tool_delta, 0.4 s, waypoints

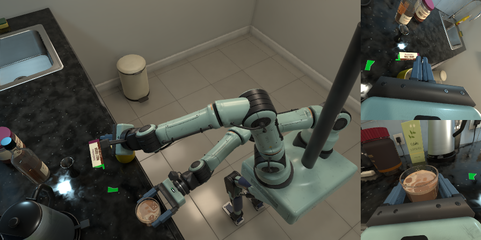R -109 860 269, -79 14 -60, -60 0 80, 79. L -256 728 470, -76 56 34, 1 -51 86, 5. Camera 910, 0 79 61, 100 0 0

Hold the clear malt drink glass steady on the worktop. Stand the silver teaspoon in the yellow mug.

R500500500500500500496 L463476528498497495495
